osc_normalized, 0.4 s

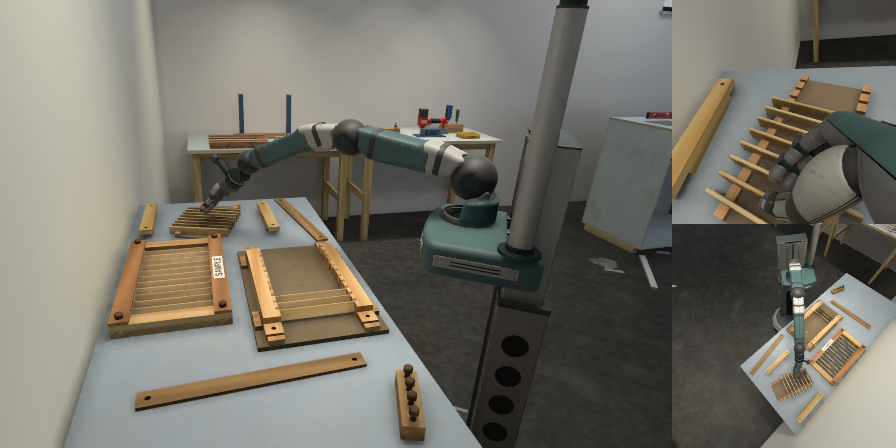R 891 -59 91, 49 53 -69, 43 -83 -34, 13, tips 15 33 125, 21 61 125, 4 61 125. Base. Camera 45 1131 617, 29 -88 -37, -94 -33 5

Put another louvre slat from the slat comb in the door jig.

[0.002, 0.005, -0.001, 0.000, 0.000, 0.000, 0.72, 0.000, 0.000, 0.000, 0.000, 0.000, 0.000, 0.000, 0.000, 0.000, 0.451, -0.034, -0.247]
